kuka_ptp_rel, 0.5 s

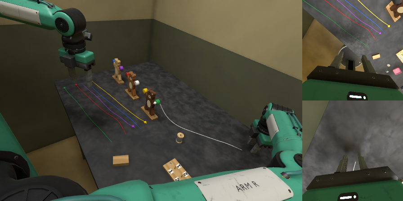R joints 76 55 -88 45 89 -72 -113, 684 -661 33, 9 -5 -99, -97 -24 -8, 33. L joints 108 29 -98 111 104 -84 -100, 497 61 250, 0 -1 -100, -1 -100 1, 60. Torso joints 642. Camera 81 -345 596, 76 23 -61, 35 -93 10

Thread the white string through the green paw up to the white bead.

R: PTP_REL {A1 5.48, A2 2.92, A3 0.89, A4 4.79, A5 -1.17, A6 -5.88, A7 -3.73}
R: GRIP(60.0)
L: PTP_REL {A1 -0.23, A2 0.00, A3 -0.17, A4 0.04, A5 -0.27, A6 0.21, A7 0.02}
SET_torso({t1 2.7})
